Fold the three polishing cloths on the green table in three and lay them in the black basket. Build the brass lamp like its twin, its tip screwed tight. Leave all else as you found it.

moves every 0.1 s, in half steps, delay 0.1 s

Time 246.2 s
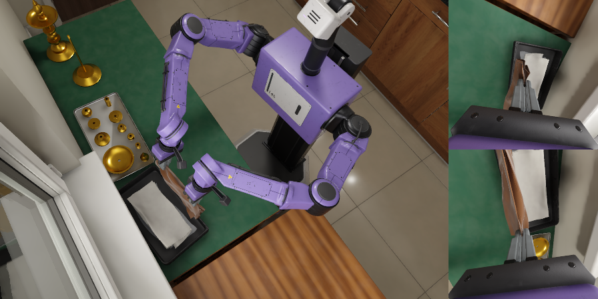C566 R466785361480596483426473438003e486721454 L493786329480597483426474438003e586743322

hold
hold
R483500486498502503500 L483500486495502504500
R464502468494502508500 L463500470493502507500
R438504448491502513500 L438504448489500512500
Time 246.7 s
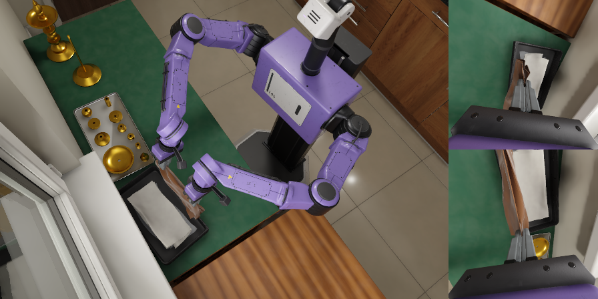C566 R465785361480596482427473438003e486722453 L492785329479596483426473438003e585743323

R425508436486500517500 L425506436486500517500e463518523
R421512431485500519500 L421510431484500520500e463528523
R426514435482500519500 L425512436481500521500
R435514443484500520500 L433516442481500521500
R442518451482500519500 L442516451482500519500
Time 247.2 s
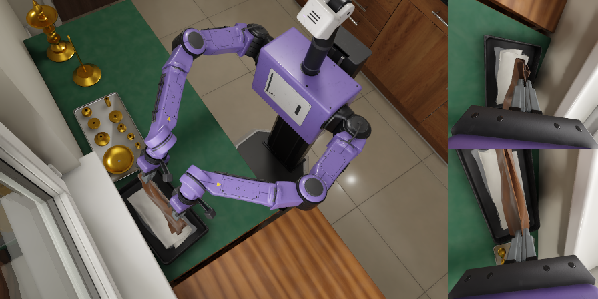C566 R450787348469592475430460441003e487728443 L477787316469592474430460441003e578747328

R451522459486500517500 L451522459487502515500
R459530465490500510500 L459530465490500510500
R464538471494500508500 L463540470494500508500
R469546474 L469546474495500507500
R476548479497500505500 L475550480
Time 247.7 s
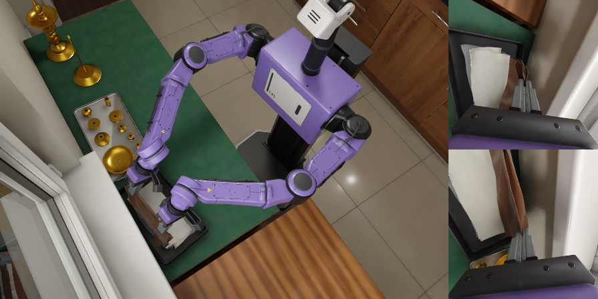C566 R440793339460586467434449445003e488736436 L467792307461585466434448445003e572750333

R484546484 L485548487498500503500
R495540494e502520489 L493542495e494526505
R503536502500500500500e497514501 L503536502500500500500
R510532510501500498500e493506507 L510532510502500497500
R514530515502500497500 L515530513
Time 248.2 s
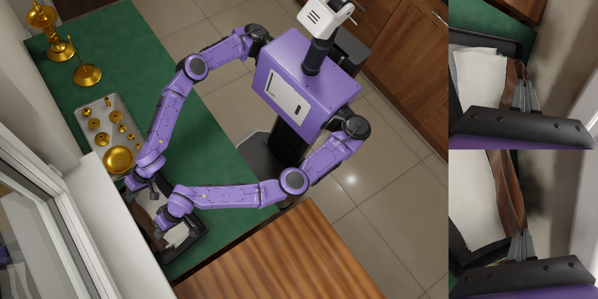C566 R437803336459585466435447445003e490743432 L463802304459584465435446446003e569756336

R518530517503500495500 L519528515503500495500
R521528519505500493500 L520530516503500495500
R525528520505500493500 L525530520506500495500
R527528524505500493500 L527530524506500495500
R531530526505500493500 L531528526506500495500
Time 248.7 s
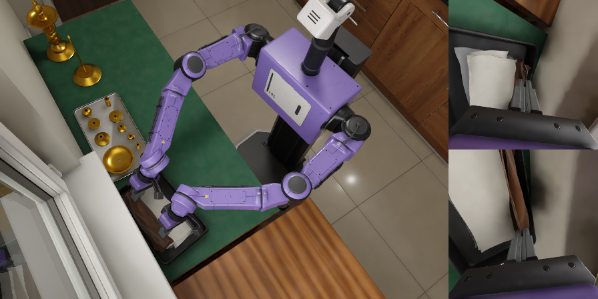C566 R440810340462587468433450444003e487743435 L467809308462586467434450444003e572758332

R531530529506500495500 L532528527506500492500
R531530526507500493500 L531530526506500492500
R529530525507500493500 L529530525506500492500e518516488
R529530525506500492500 L529532525506500495500
R529532525505500493500 L529532522506500495500
